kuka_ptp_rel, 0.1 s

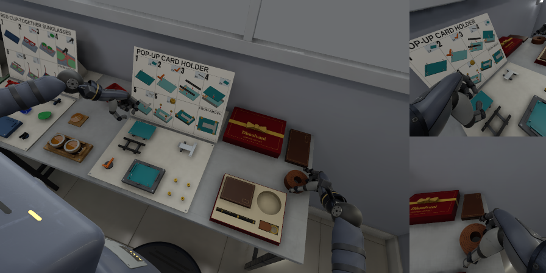R joints 19 54 -20 85 78 -41 27, 600 -362 40, 17 61 -77, 96 -26 1, 67, tips 15 -10 124, 15 101 125, 6 43 74, -10 41 66, -22 39 59. L joints 65 79 -73 105 106 -45 4, 501 301 140, -14 -41 -90, -94 34 0, 9, tips 17 -30 107, 17 -64 108, 7 -43 74, -10 -40 66, -22 -39 59. Torso joints 689. Base. Camera 135 -165 785, 53 22 -82, 44 -90 4

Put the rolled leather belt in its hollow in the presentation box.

R: PTP_REL {A1 -0.05, A2 -0.22, A3 -0.06, A4 -0.34, A5 0.09, A6 0.18, A7 -0.40}
L: GRIP(8.9)
